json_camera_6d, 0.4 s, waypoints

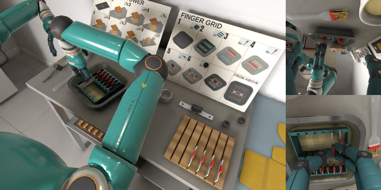R -242 -72 706, -1 55 83, -72 -58 38, 1, tips 0 -10 145, 12 8 147, -12 8 147. L -335 -224 767, 60 80 1, 68 -52 52, 126, tips 0 75 146, 12 -73 146, -12 -73 146. Camera 594, 4 -62 -78
{"right": {"position": [-0.242, -0.072, 0.706], "rotation": [-0.692, 0.598, -0.406, -0.722, -0.581, 0.376], "gripper": 0.001, "thumb": [0.000, -0.010, 0.145], "index": [0.012, 0.008, 0.147], "middle": [-0.012, 0.008, 0.147]}, "left": {"position": [-0.335, -0.224, 0.767], "rotation": [-0.421, 0.304, 0.854, 0.678, -0.520, 0.519], "gripper": 0.126, "thumb": [0.000, 0.075, 0.146], "index": [0.012, -0.073, 0.146], "middle": [-0.012, -0.073, 0.146]}}

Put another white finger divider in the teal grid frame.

{"right": {"position": [-0.238, -0.071, 0.715], "rotation": [-0.691, 0.535, -0.487, -0.718, -0.585, 0.377], "gripper": 0.000, "thumb": [0.000, 0.001, 0.140], "index": [0.012, 0.001, 0.144], "middle": [-0.012, 0.000, 0.143]}, "left": {"position": [-0.335, -0.224, 0.767], "rotation": [-0.421, 0.304, 0.854, 0.678, -0.520, 0.520], "gripper": 0.126, "thumb": [0.000, 0.075, 0.146], "index": [0.012, -0.073, 0.146], "middle": [-0.012, -0.073, 0.146]}}
